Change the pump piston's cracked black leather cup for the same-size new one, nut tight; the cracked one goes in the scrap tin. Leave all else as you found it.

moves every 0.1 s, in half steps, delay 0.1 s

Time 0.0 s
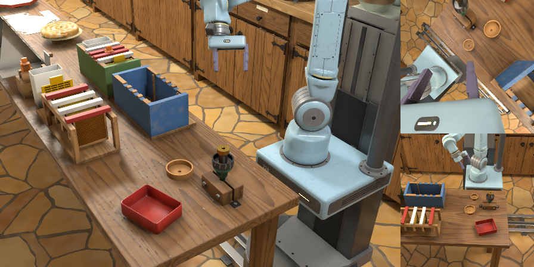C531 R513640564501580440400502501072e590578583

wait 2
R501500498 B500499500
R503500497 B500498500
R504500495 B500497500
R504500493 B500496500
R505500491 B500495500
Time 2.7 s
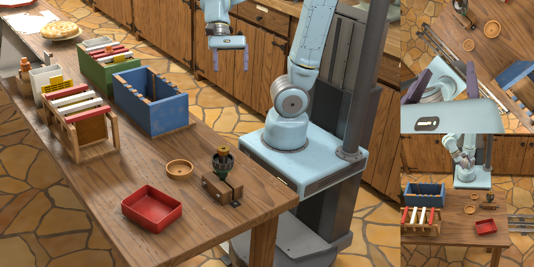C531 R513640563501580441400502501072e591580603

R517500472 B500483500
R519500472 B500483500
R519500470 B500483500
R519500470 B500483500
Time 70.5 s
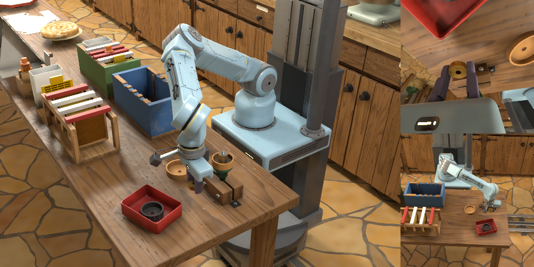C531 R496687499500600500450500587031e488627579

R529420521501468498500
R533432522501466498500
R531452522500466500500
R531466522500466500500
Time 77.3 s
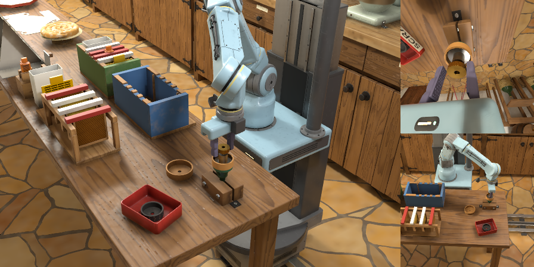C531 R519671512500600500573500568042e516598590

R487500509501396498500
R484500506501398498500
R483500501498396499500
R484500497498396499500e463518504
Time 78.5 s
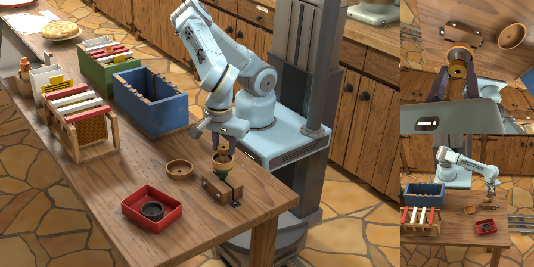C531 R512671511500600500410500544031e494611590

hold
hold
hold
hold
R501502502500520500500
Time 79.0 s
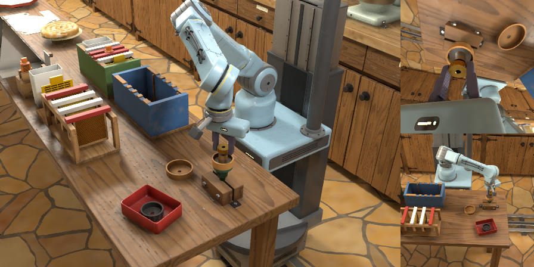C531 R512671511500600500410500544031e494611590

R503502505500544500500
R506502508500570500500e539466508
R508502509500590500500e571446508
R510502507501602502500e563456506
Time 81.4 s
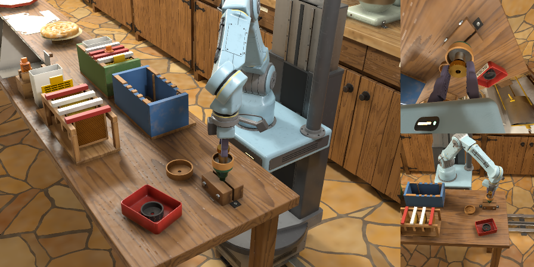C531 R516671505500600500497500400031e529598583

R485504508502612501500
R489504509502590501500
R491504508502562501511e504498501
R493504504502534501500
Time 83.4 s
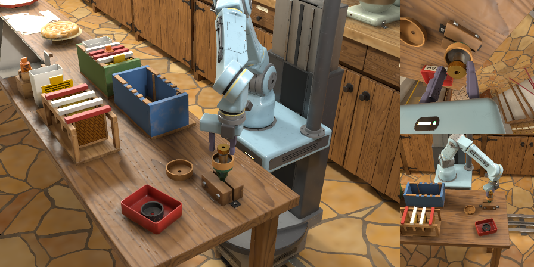C531 R520671508500600500598500482042e522598587

R497500518501392498500
R494498515501394498500
R490500512500396500500
R488500511498396499500
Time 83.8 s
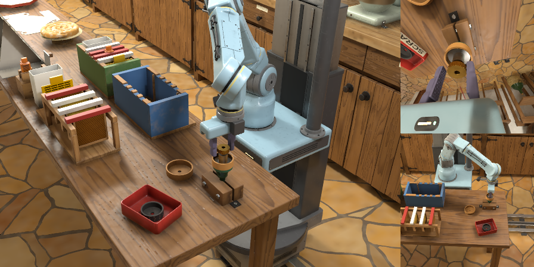C531 R520671512500600500581499559042e516598590

R485500508498396499500
R484500506500396500500
R484500504500396500500
R484500499501396498500e462518501
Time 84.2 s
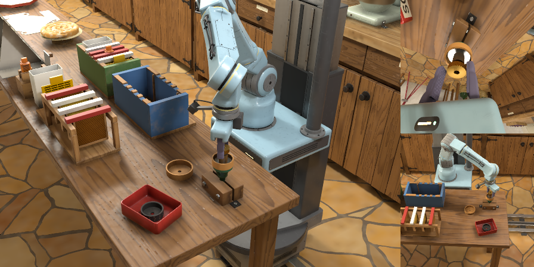C531 R517671514500600500516500599042e511599592

R482500497501398498500e461522499
R484502491501396498500e449534495
R488500490500398500500e429552492
R491500489498416499500e440550491
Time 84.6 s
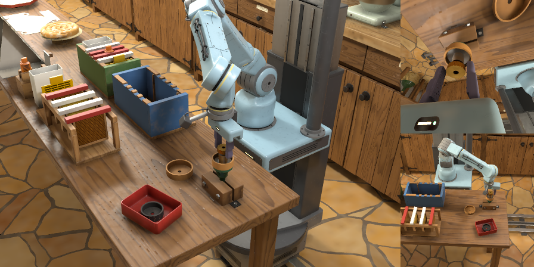C531 R513671513500600500442500581042e502604592

R497500489498438499460e472528490
R504500493500462500460
R503500497500486500460
R500500500500498500500
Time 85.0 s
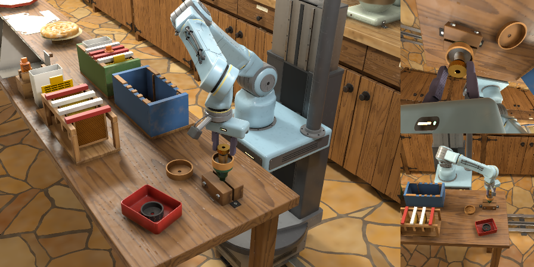C531 R512671511500600500411500545032e494611590

hold
hold
hold
hold
R499500502500520500500
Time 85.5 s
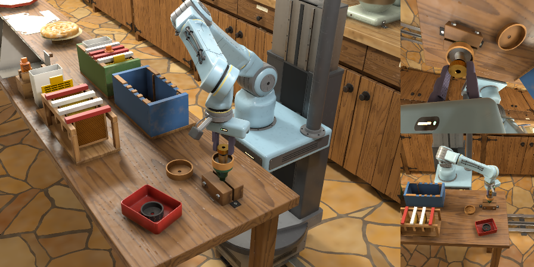C531 R513671511500600500410500544031e494611590

R503502505500544500500
R506502508502570501500e539466508
R508502509502592501500e569448508
R510502507502602501500e563456506
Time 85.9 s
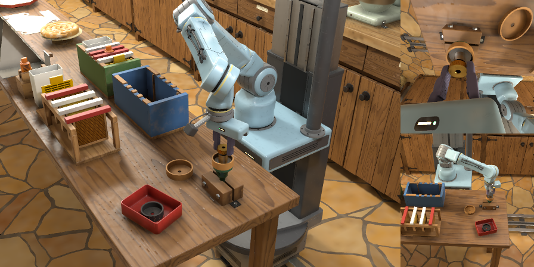C531 R513671512500600500427500568031e497608591

R511502505502604501500e543474502
R512502503501602502500
R511502499501602502500
R511502497502602501500
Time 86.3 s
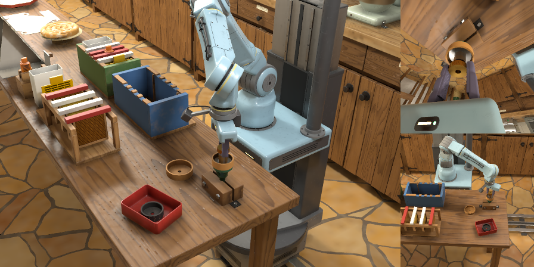C531 R516671513500600500495500600031e508601592

R510502495502602501500
R509502492502604501500
R507502492502606501500
R505502489502608501500
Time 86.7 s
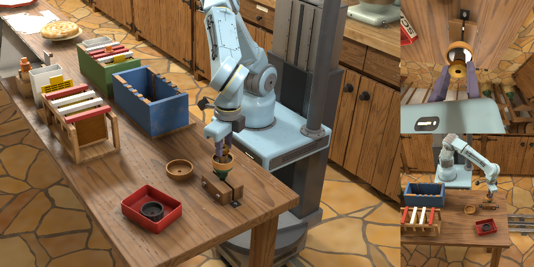C531 R519671512500600499565500576031e515598591

R503502488502606501500
R500502487502606501500e515504484
R498502487502610501500
R495504488502610501500
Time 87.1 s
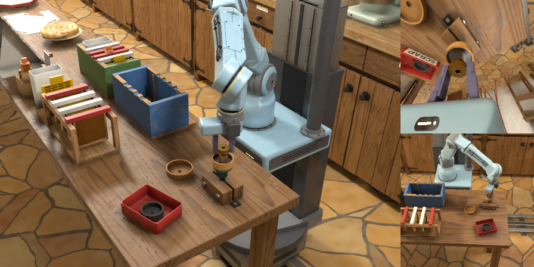C531 R520671509500600499600500506031e520598588

R493504489502608501500
R488504490502612501500
R488504492502614501500
R485504494502614501500
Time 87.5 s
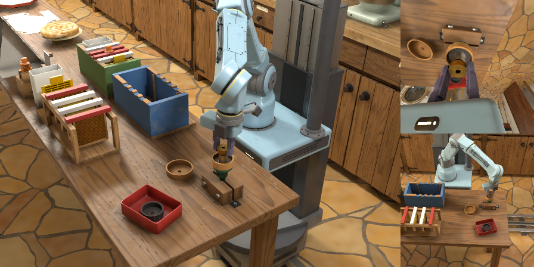C531 R519671506500600500573500431031e524598585

R484504497502614501500
R484504499502614501500
R484504504502612501500
R486504506502614501500
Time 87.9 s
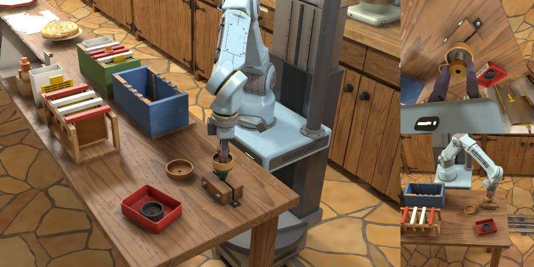C531 R516671505500600500497500400031e529598583

R485504508502612501500
R489504509502590501500
R492502506502564501511e504498501
R493502502502534501500
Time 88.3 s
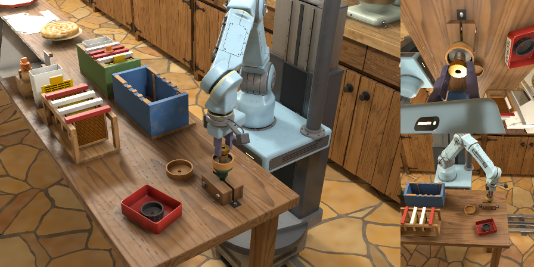C531 R513671506500600500427500432031e533598582

R494502498
R499502496500486500500
R502500494500464500500
R508500494500432500500
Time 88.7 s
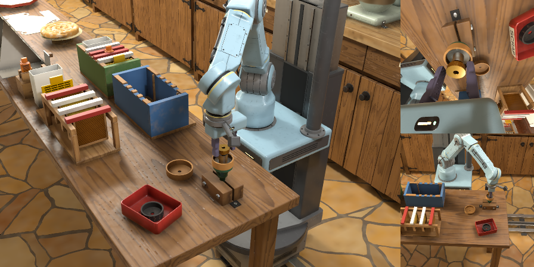C531 R512672506500600500420500441042e532598582

R513500491500404500500
R515500492501392498500
R518500495501386498500
R519500499501386498500
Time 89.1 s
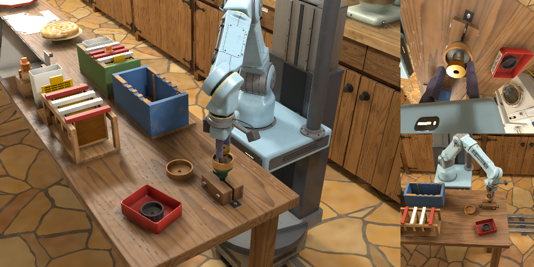C531 R514671505500600500471500404042e529599581

R518500503500386500500
R517500505500386500500
R516500509498388499500
R513500512499388498500
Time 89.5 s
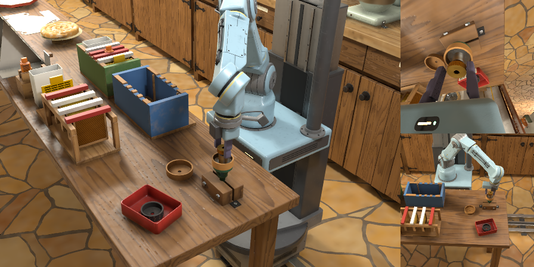C531 R518671505500600500553500415042e526599583

R508500515501388498500
R506500516500388500500e474498517
R503500518500392500500
R499498518500392500500
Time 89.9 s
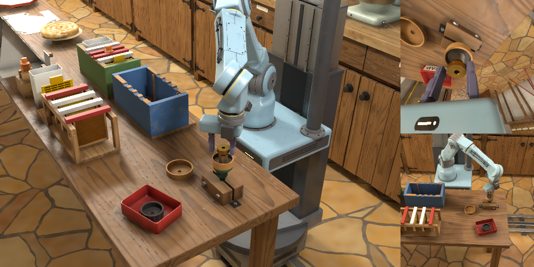C531 R520671508500600500598500483042e521598586

R495500517500392500500
R494500515498392499500
R490500514501394498500
R488500511501396498500
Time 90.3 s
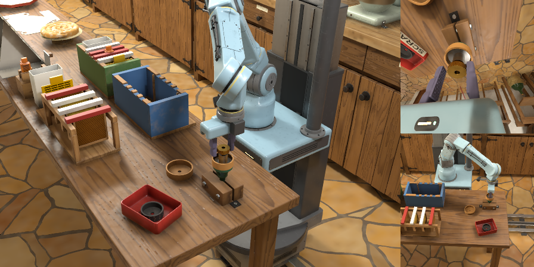C531 R520671512500600500580500559042e516598590

R485500508500396500500
R484500506498398499500e466512509
R485500502499398498500e463516506
R482500499501396498500e466518502
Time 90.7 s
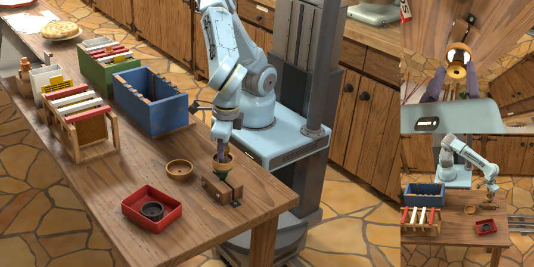C531 R517671513500600500525500597042e510599592

R485500495500396500500e469518499
R485502494500398500500e451532496
R488500490500398500500e429552492
R491500489500414500500e440550491
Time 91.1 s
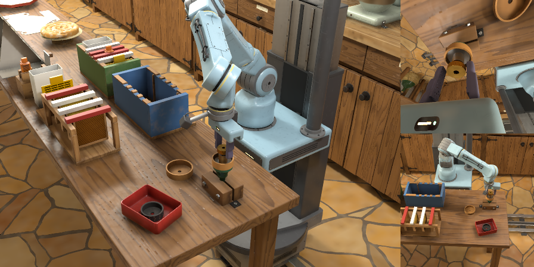C531 R513671513500600500442500582042e502604592

R497500489501438498460e472530490
R502500492500462500460
R501500496500486500460
hold
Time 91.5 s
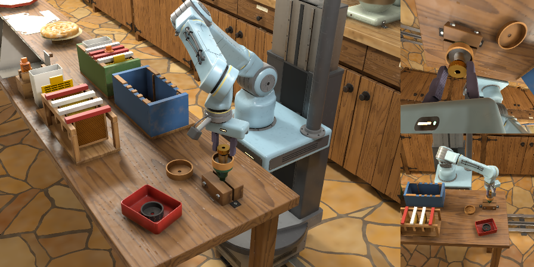C531 R512671511500600500410500545032e494611590

hold
hold
hold
hold
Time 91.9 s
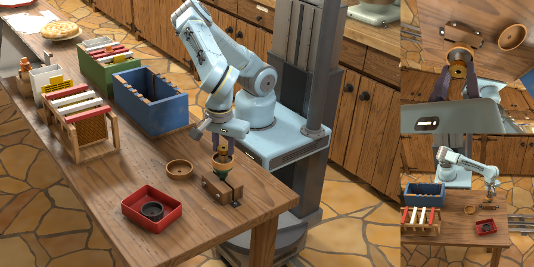C531 R512671511500600500410500544030e494611590

R499500504500520500500
R503500505500544500500
R506502508500570500500e537466509
R508502509500592500500e568446510
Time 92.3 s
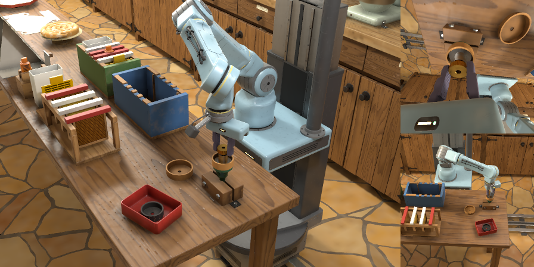C531 R513671511500600500422500562030e495611590

R510500507501602502500e563454506
R511500505501604502500
R512502503502604501500
R512502501502602501500
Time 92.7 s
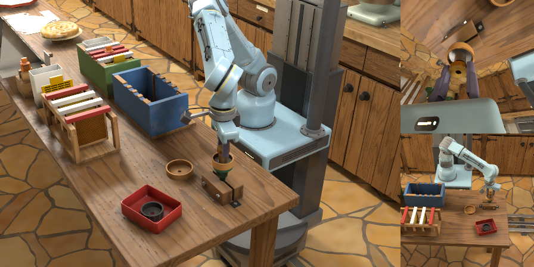C531 R515671513500600500485500599030e506602592

R513502498501604502500
R512502495501604502500
R511502493502604501500
R509502490502606501500
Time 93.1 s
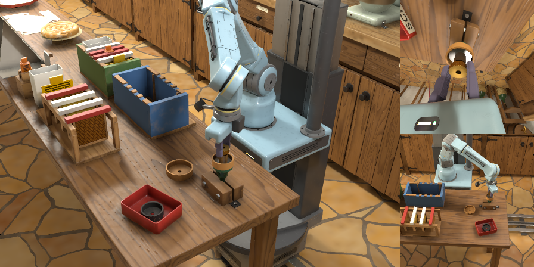C531 R518671512500600500558500581030e513599591

R508502488502606501500
R504502487500608500500
R502502486500608500500e517504486
R498502485502608501500
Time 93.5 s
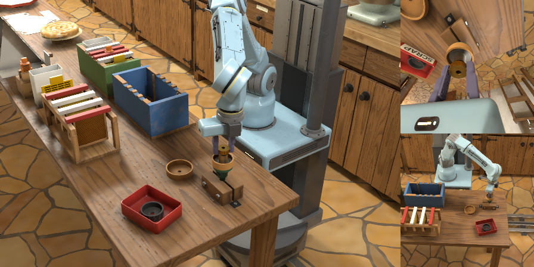C531 R520671510500600500599500516030e519598588

R496502486502608501500
R492502485500608500500
R489502486499612502500
R486502490501612502500
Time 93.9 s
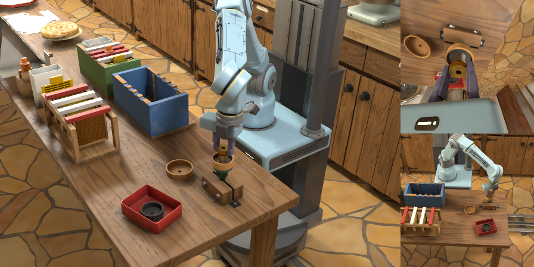C531 R519671507500600500579500439030e523598585

R483502493501614502500
R483502495501612502500
R482502499501614502500
R483502501501612502500
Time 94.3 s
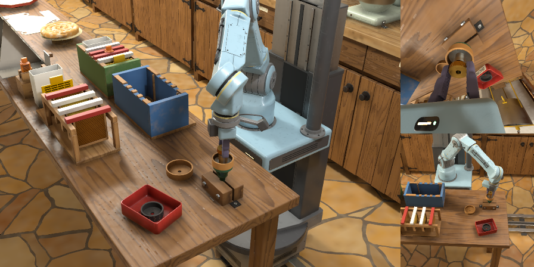C531 R516671505500600500507500400030e528599583

R482502505502614501500
R485502508502608501500
R487502509502588501500e508496500
R491502508502566501512
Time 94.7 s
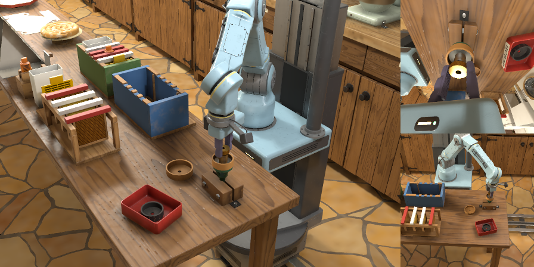C531 R514672506500600499432500427030e532598582

R491502503502536501500
R494500498
R499500496500484500500
R502500494500462500500
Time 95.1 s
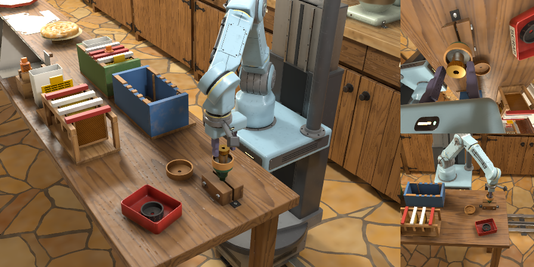C531 R512672506500600500418500443042e532598582

R508500494500432500500
R513500491500404500500
R515500492500392500500
R516500494501388498500
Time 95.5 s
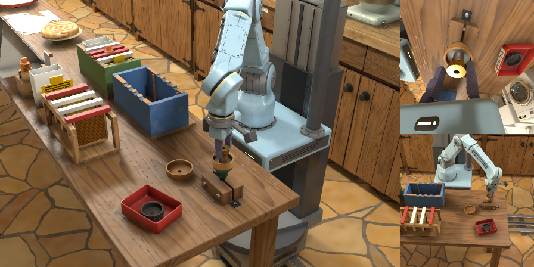C531 R514672505500600500462500407042e530598581

R517500499501388498500
R518500503500388500500
R519500508500388500500
R516500509500388500500
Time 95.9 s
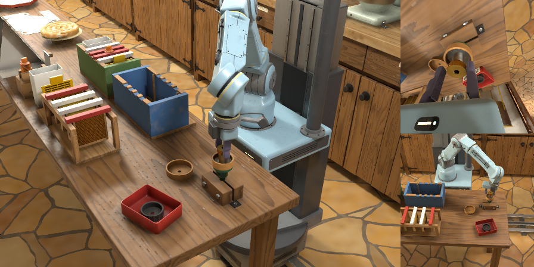C531 R518672505500600500543500410042e527599582

R513500512501386498500
R510500515501386498500e474498517
R506500516498388499500e472498519
R501500517498392499500
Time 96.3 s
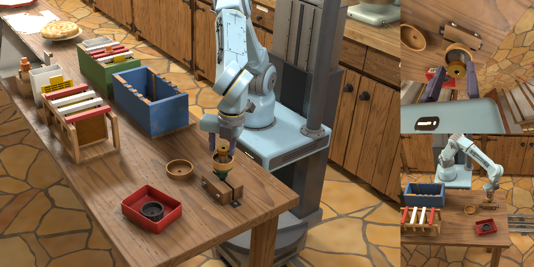C531 R520672508500600500596500473042e522598585

R499498516500392500500
R495500517500394500500
R494500515501394498500
R490500514501396498500
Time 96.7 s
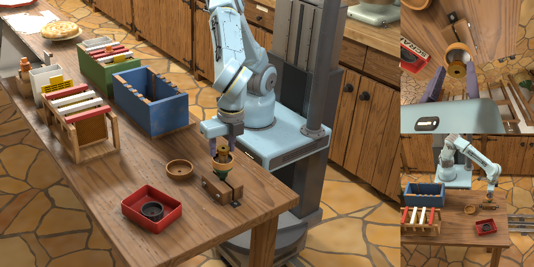C531 R520672511500600500586500551042e517598589

R486500511500394500500
R485500508498396499500
R486500506499398498500
R484500504501400498500e465516506
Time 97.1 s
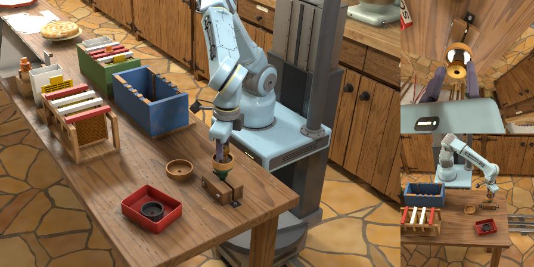C531 R517671513500600500524500597042e512599592

R484500499500398500500e464518502
R483500495500396500500e467518499
R486500492500396500500e452532494
R488502490501398498500e429554492
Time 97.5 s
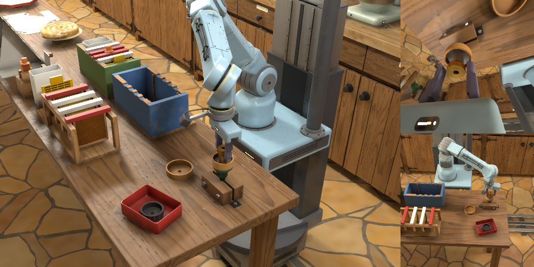C531 R514671513500600500450500587042e505602592

R491500489501416498500e440552491
R497500489498436499460e470530489
R502500492500464500460e493510494
R501500498500486500460
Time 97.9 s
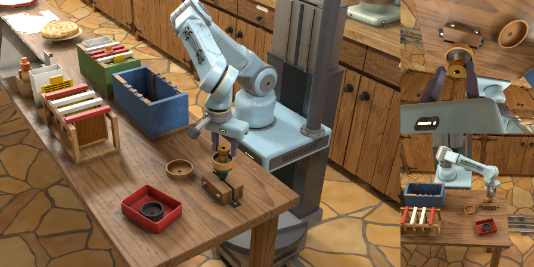C531 R512671511500600500411500546039e494611590

R500500500500498500466
hold
hold
hold
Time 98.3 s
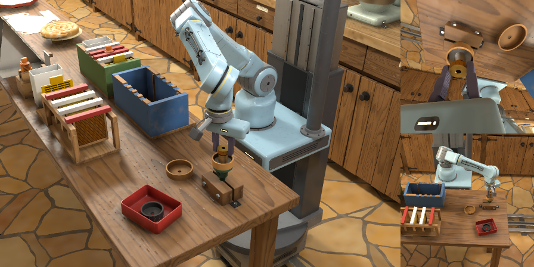C531 R513671511500600500410500544030e494612590

hold
R499500504500522500500
R502502507500548500500
R506502508502578501500e541464508
R510502509502598501500e575442508
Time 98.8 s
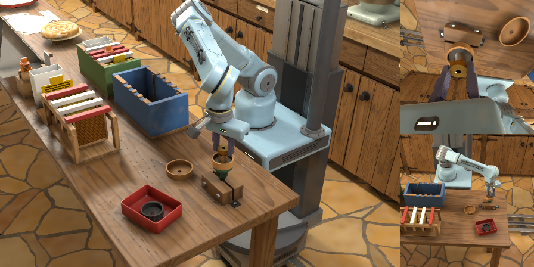C531 R513671511500600500418500557030e494611590

R510502507501604502500e582444505
R511502505501604502500e562464502
R512502503501604502500
R512502501502604501500
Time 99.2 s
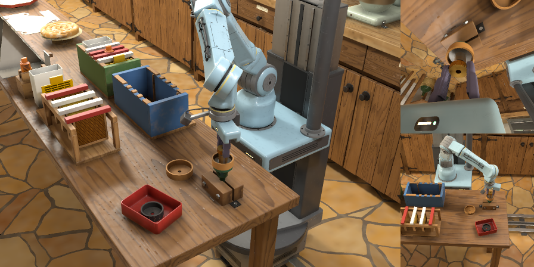C531 R515671513500600500479500598030e509600592

R511502497502604501500
R510502495502602501500
R511502493502604501500
R509502490502608501500
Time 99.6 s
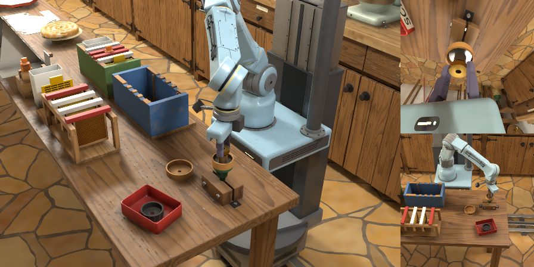C531 R518671512500600499552500585030e515598591

R505502489502606501500
R503504488502608501500
R500504487502610501500
R498504487502608501500
